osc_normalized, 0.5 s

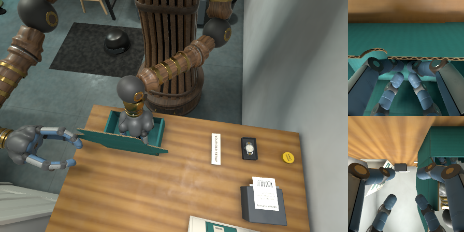R 835 -146 949, 0 88 -47, -71 33 62, 64, tips 0 -42 179, 42 0 179, 0 42 179, -42 0 179. L 717 28 823, 28 -6 -96, -66 71 -24, 17, tips 0 16 177, 18 -1 178, 0 -20 179, -20 0 179. Base. Camera 881 234 1531, -38 -10 -92, -17 98 -4

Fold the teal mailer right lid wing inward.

[-0.001, -0.006, 0.007, 0.000, 0.000, 0.000, 0.34, 0.000, 0.000, 0.000, 0.000, 0.000, 0.000, 0.000, 0.000, 0.000, 0.000, 0.000, 0.000, 0.000, 0.000, 0.000, 0.000, 0.000, 0.000, 0.71, 0.000, 0.030, 0.009, 0.013, 0.006, 0.003, 0.000, 0.000, 0.000, 0.000, 0.000, 0.000, 0.000, 0.000, 0.000]
